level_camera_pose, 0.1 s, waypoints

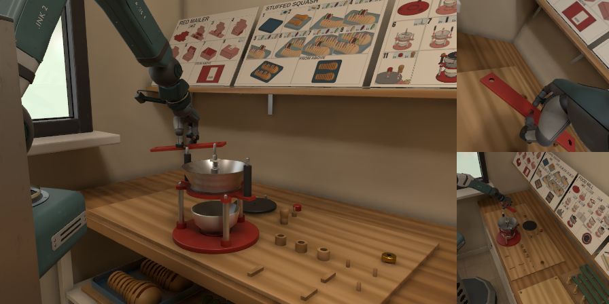R -111 183 1045, 3 100 -1, 41 0 91, 13, tips 17 27 107, 18 66 108, 6 45 63. Base. Camera 382, 0 18 98, 100 0 0
R472546511503600499541500591013t500500500i500500500m500500500 B500500500

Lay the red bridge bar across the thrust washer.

R484536500503600498551501586000t500502498i500496498
